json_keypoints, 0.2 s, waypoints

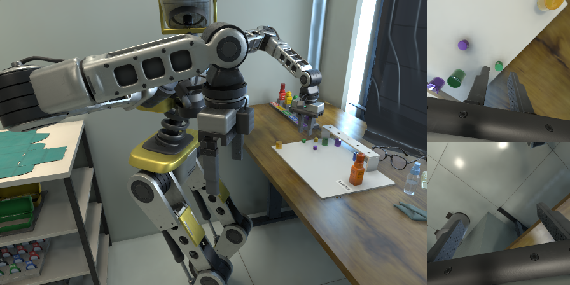R 282 -370 287, 0 0 -100, 0 100 0, 110. L 336 358 60, 0 0 -100, -91 42 0, 29. Base. Camera 451 -810 569, -36 82 -44, 92 38 -3
{"right": {"points": [281.6, -370.3, 407.2, 281.7, -435.3, 287.2, 281.6, -305.3, 287.2]}, "left": {"points": [336.3, 358.3, 180.3, 314.1, 368.4, 60.3, 358.2, 348.2, 60.2]}, "base": [0.0, 0.0, 0.000]}

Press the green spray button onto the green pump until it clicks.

{"left": {"points": [335.8, 359.3, 157.3, 313.6, 369.3, 37.3, 357.8, 349.1, 37.3]}, "base": [-0.1, 0.0, 0.000]}
